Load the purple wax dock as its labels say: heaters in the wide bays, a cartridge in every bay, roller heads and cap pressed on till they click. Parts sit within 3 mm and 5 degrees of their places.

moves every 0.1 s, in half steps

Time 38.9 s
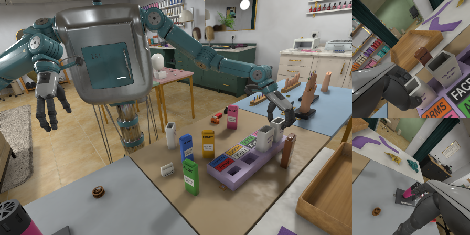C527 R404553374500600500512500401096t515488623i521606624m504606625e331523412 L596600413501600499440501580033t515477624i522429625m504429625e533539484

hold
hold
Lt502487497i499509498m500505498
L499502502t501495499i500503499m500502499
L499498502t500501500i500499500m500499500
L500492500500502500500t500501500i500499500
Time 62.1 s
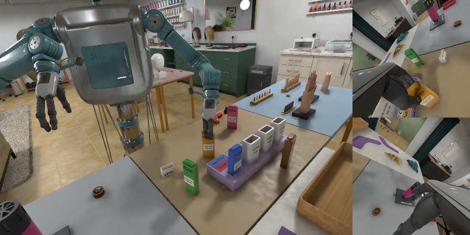C527 R404553374500600500512500401096t515488623i521606624m504606625e331523412 L522599403500600500515500599031t516475624i521430625m504428625e526546498

Lt499503500i500498500m500501500
hold
L500500500t500504501m500500501
hold
Lt500499500i500502500m500502500
Lt500495500i500504500m500505500
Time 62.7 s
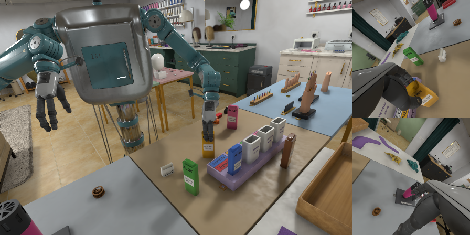C527 R404553374500600500512500401096t515488623i521606624m504606625e331523412 L521600403500600500516500599033t515477624i521430625m504429625e525547498

Lm500505500
Lt500496500i500504500m500505500
Lt500496500i500504500m500505500
Lt500496500i500504500m500505500
Lt500496500i500504500m500505500
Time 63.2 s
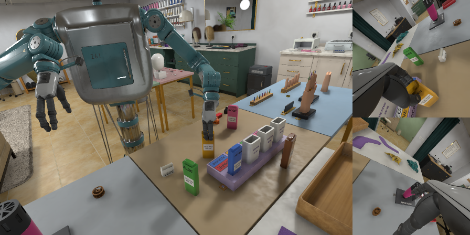C527 R404553374500600500512500401096t515488623i521606624m504606625e331523412 L521600403500600500516500599021t515472625i521435625m505436626e525547498

Lt500501500i500502500m500500499
Lt500494498i500503499m500502498
Lt501486496i500506498m500504498
L500496500t502481494i500509497m500506498
L500478500500498500500t501483495
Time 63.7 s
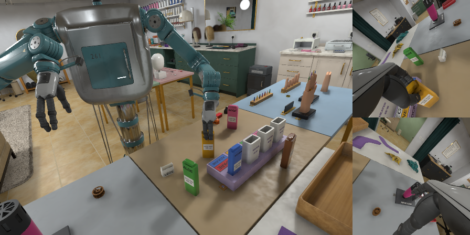C527 R404553374500600500512500401096t515488623i521606624m504606625e331523412 L521599403500600500515500599019t515470624i521437625m504437625e525547498

L503456500500494500500i499510497m500507498
L509432495500484500500
L519416490500476500500
L531412484500468500500
L543420479500464500500e510494469
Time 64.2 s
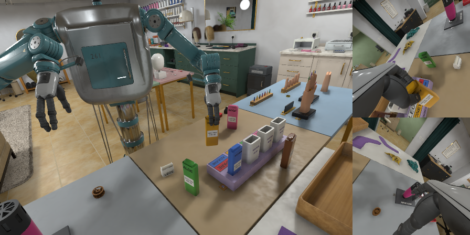C527 R404553374500600500512500401096t515488623i521606624m504606625e331523412 L527580400500600500496500600018t515471624i520437625m504437625e528544496

L551432472500464500500e506496461
L555442470500464500500
L561452470500464500500
L564458469500464500500
L568460465500462500500
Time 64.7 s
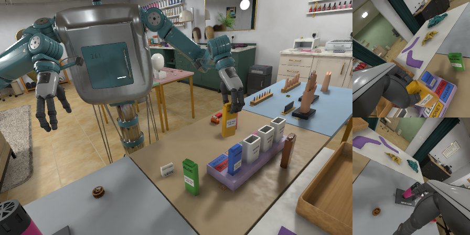C527 R404553374500600500512500401096t515488623i521606624m504606625e331523412 L542567393499600500464500593018t515471624i520437625m504437625e530542485

L572462463501462498500
L576472461501466498500
L573488464500472500500
L550510476498480499500
L522528489498488499500
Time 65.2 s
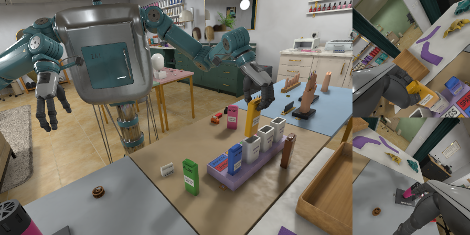C527 R404553374500600500512500401096t515488623i521606624m504606625e331523412 L558564384499600500441500581018t515471624i520437625m504437625e531538472

L503524497
hold
L500500500
hold
hold
L499500502498502496500
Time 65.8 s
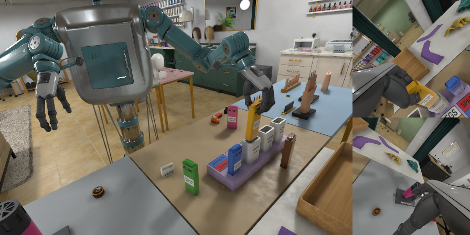C527 R404553374500600500512500401096t515488623i521606624m504606625e331523412 L558566384500600500441500580018t515471624i520437625m504437625e530539472

L499500502498504493500
L499506502
L500514500
L500522500
L500526500
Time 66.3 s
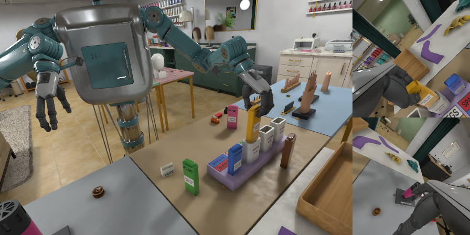C527 R404553374500600500512500401096t515488623i521606624m504606625e331523412 L558570384503600499442502581018t515470624i520437625m504437625e530540474

L500534500
L499546502
L499562502
L500572500
L500576500
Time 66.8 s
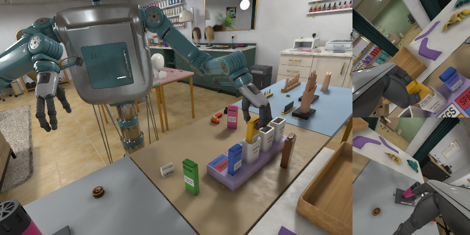C527 R404553374500600500512500401096t515488623i521606624m504606625e331523412 L558582384503600499442503581018t515470624i520437625m504437625e527543475

L499574502
L499558502
L499538502
L500520500
L502512501
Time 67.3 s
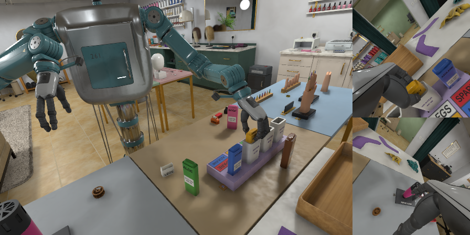C527 R404553374500600500512500401096t515488623i521606624m504606625e331523412 L558592384503600499442503581018t515471624i520437625m504437625e524546475

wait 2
Lt500488497i500507498m500505498
Lt500496499i500502499m500502499
L500504503t500501500i500499500m500499500
L500498503500502500500t500501500m500498500
L500480500500506500500t500502500i500498500m500498500
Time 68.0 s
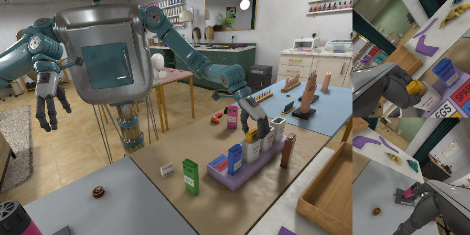C527 R404553374500600500512500401096t515488623i521606624m504606625e331523412 L558592384503600499443503582022t515473624i521435625m504436625e524546475

L494458498500512500500t500502500i500498500m500498500
L478446489500522500500t500505500i500494500m500493500
L460450483502532501500t500510500i500490500m500489500
L447464477502536501500t500508500
L441480475502538501500
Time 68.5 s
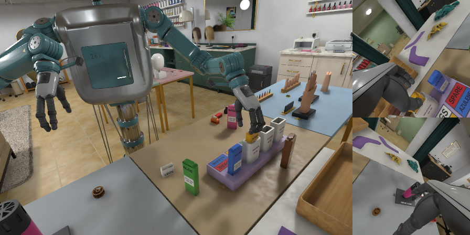C527 R404553374500600500512500401096t515488623i521606624m504606625e331523412 L549581381502600499464502593041t515482624i521425625m504425625e528542475

L442492476500540503500m500498500
L445498476500540503500
L448504475499538502500
L447506477500538500500
L448506478502538501500
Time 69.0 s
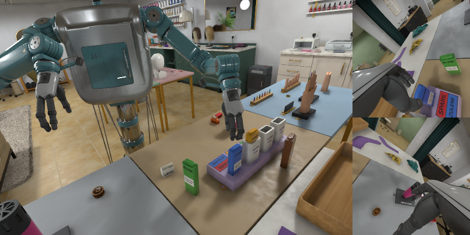C527 R404553374500600500512500401096t515488623i521606624m504606625e331523412 L535581374501600499499501600043t515482624i521424625m504424625e527541470

L448506478502540501500
L448506478500540500500
L447506477500538500500
L447506477502538501500
L447506477502538501500
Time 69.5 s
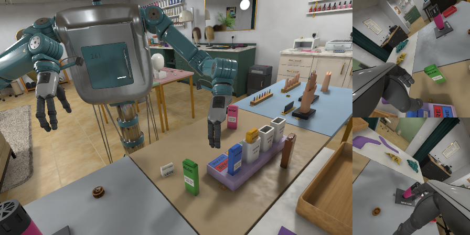C527 R404553374500600500512500401096t515488623i521606624m504606625e331523412 L521582369501600499534500594043t515482624i521424625m504424625e525540462

L443506474502538501500
L441506475502538501500
L438506472500538500500
L435506472500538500500
L441506475500530500500
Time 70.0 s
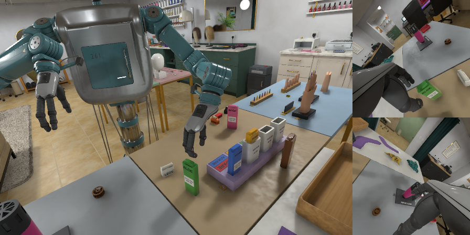C527 R404553374500600500512500401096t515488623i521606624m504606625e331523412 L505584362500600500563500577043t515482624i521424625m504424625e518538450

L454504480500522500500
L473502488500512500500
hold
hold
hold
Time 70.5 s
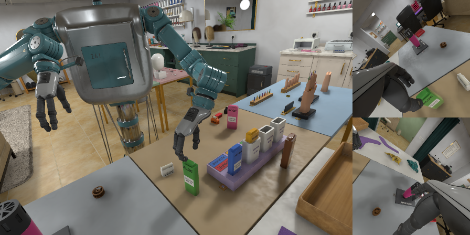C527 R404553374500600500512500401096t515488623i521606624m504606625e331523412 L500584360500600500569500572043t515482624i521424625m504424625e514537446

L500520500t500496500i500504500m500504500
L500540500t500495500i500502500m500502500
L500554500t500498500m500502500
L500556500t500498500i500501500m500501500
L500552500t500492499i500505499m500504499
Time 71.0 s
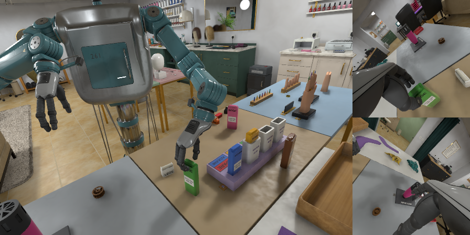C527 R404553374500600500512500401096t515488623i521606624m504606625e331523412 L500595360500600500569500573036t515478624i521427625m504427625e511539445

L500544500t500499500i501500500m500501500
L500524500t500494499i500504500m500503499
Lt500504501i500499501m500500501
hold
Lm500499500
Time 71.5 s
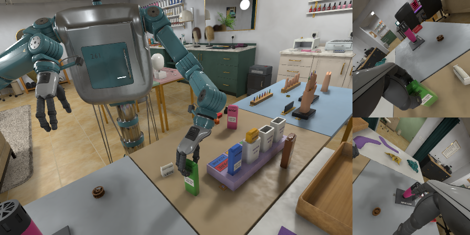C527 R404553374500600500512500401096t515488623i521606624m504606625e331523412 L500600360500600500569500573034t515477625i521429625m504429626e509539444

hold
Lt500494500i500505500m500506500
Lm500505500
Lt500494500i500506500m500505500
Lt500495500i500506500m500505500
Lt500495500i500506500m500505500
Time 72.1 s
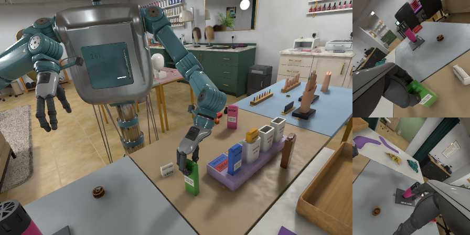C527 R404553374500600500512500401096t515488623i521606624m504606625e331523412 L500600360500600500569500573022t515472625i521435626m504435625e509539444

Lt500500499i500501500m500505500
L500502500t500495498i500503499m500501499
Lt501488496i500507497m500502498
Lt501481495i500511497m500503498
Li500511496m500504498
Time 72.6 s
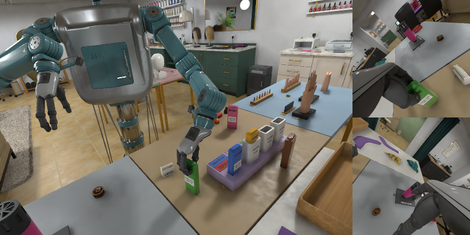C527 R404553374500600500512500401096t515488623i521606624m504606625e331523412 L500600360500600500569500573019t515471624i521437625m504436625e509540444

L500486500m500505498
L500466500t502484495
L501436498
L500408500
L506390502502494501500
